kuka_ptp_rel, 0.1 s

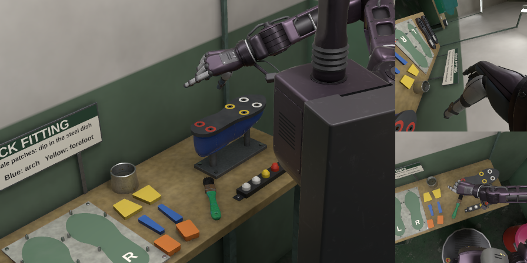R joints 110 31 -105 127 43 -23 28, 411 116 311, 51 39 -77, -21 92 33, 61, tips 13 -11 103, 13 89 104, 5 37 63, -9 34 56, -18 33 50. Torso joints 701. Base. Camera -838 569 959, 82 -28 -50, -35 -93 -5

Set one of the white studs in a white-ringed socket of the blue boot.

PTP_REL {A1 -1.26, A2 0.39, A3 -0.84, A4 0.24, A5 5.92, A6 -3.57, A7 0.80}
GRIP(60.6)
